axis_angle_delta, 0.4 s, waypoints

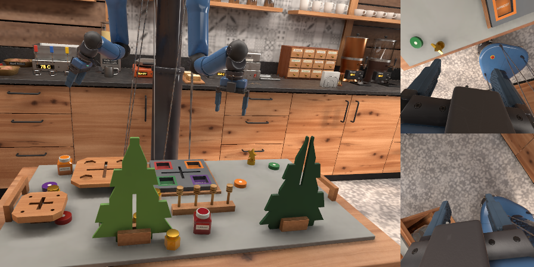R 311 -279 242, 6 -47 -88, -99 -12 -1, 66. L 331 469 236, 0 0 -100, 0 -100 0, 94. Base. Camera 1454 694 541, -90 -27 -34, -31 95 8

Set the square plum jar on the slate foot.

right position: 0.3 0.0 -0.1; rotation: -0.03 1.00 -0.06 0.2
left position: 0.3 0.0 -0.1; rotation: -0.03 1.00 0.00 0.2
base: 4.9 -0.5 5.4
